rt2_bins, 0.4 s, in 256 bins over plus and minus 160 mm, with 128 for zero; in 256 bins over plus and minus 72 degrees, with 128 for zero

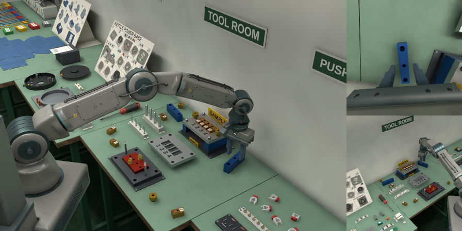R 372 -625 54, 1 0 -100, 50 87 1, 42. Base. Camera -789 -606 943, 83 15 -53, 18 -98 0

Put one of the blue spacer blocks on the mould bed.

0 127 128 110 128 128 128 158 128 128 128
